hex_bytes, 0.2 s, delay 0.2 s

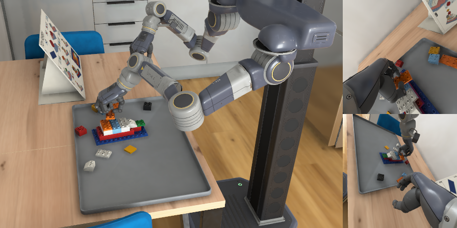R -96 766 1554, 0 100 0, -51 0 -86, 36, tips 15 21 124, 23 73 126, 6 72 126, -10 40 66, -21 39 60. L -207 830 1284, 0 100 1, 99 0 12, 8, tips 18 -30 107, 18 -62 108, 6 -45 62, -10 -43 56, -22 -42 50. Base. Camera 907, 1 54 84, 100 -2 0

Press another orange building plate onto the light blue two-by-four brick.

8008008008008008009F180080080080080080080080080080080080080080080077984987E806808754FFF800800800800800800800800800800800800800800800800800800
